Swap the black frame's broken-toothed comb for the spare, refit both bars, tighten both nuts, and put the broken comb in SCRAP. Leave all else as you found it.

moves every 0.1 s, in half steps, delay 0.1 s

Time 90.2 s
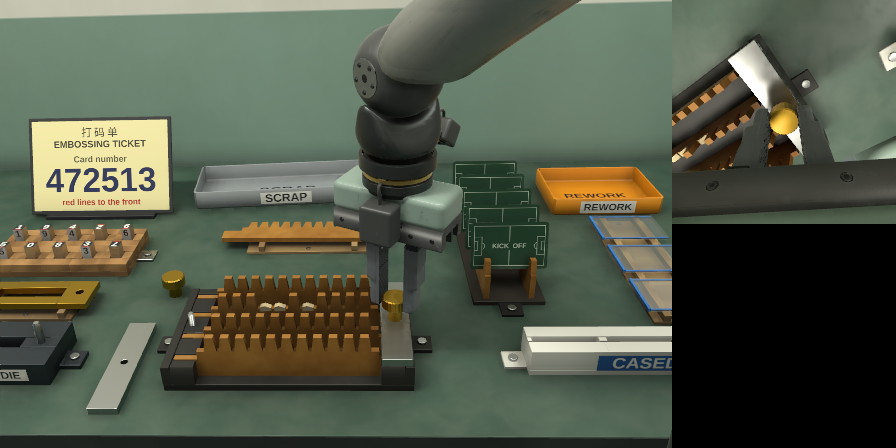C528 R512597388500600500590500457024e555493322

R498498500500388500500
R498498500500388500500
R498498500500388500500
R500498500500388500500
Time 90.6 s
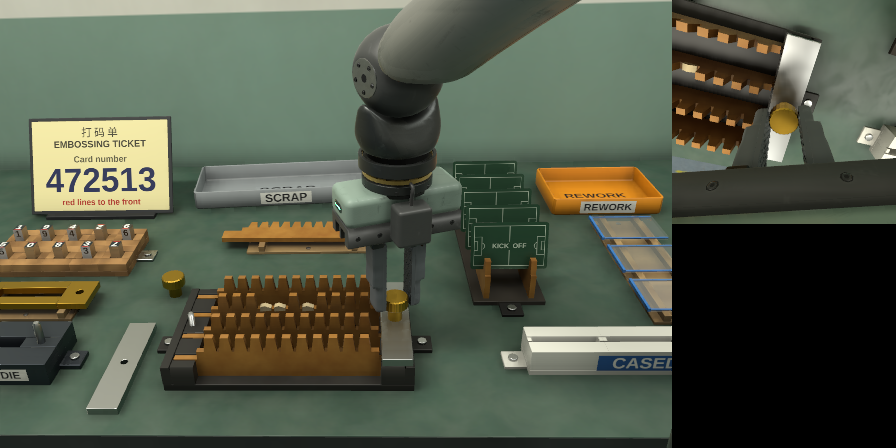C528 R512596388500600500592500539024e556493323

R500498500500388500500
R500498500500388500500
R500496500500388500500
R500496500500388500500
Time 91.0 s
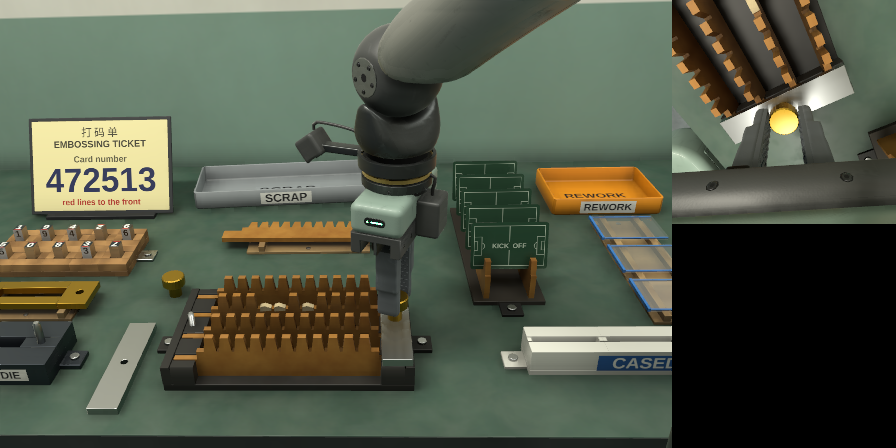C528 R512596388500600500531500595024e556493323

R500496500500388500500
R500496500500388500500
R500496500500388500500
R500496502500388500500
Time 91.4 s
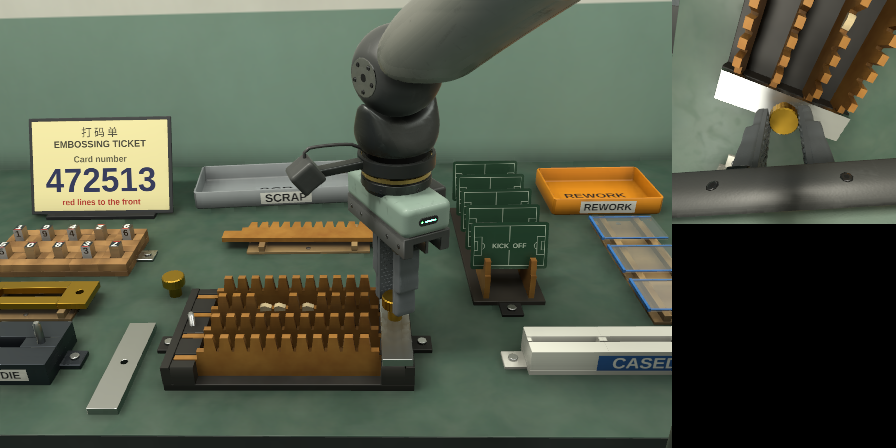C528 R512596388500600500449500586024e557493324

R500496502500390500500
R500496502500390500500
R498496502500394500500
R498496502500428500500
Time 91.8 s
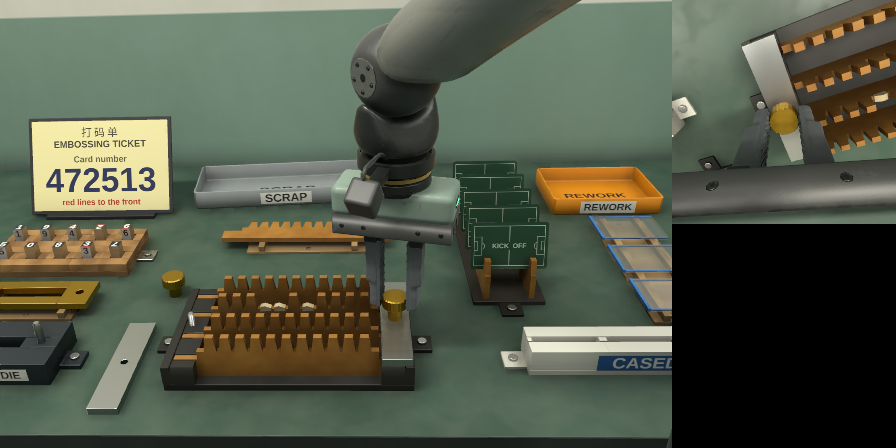C528 R512596388500600500402500520024e557493324

R498496502500464500500
R498496502500480500500
R498494502500484502500
R498494502500484502500
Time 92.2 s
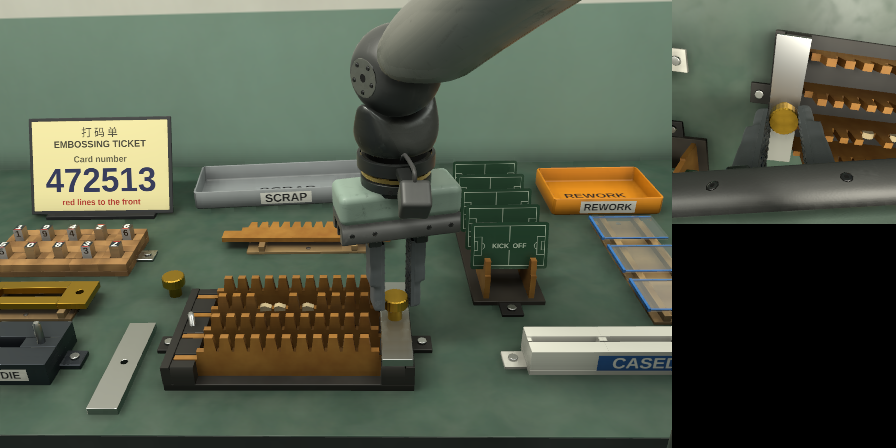C528 R512596388500600500402500482024e557493324

R498494502502484500500
R498494502502484500500
R498494502500484502500
R498494502500484502500
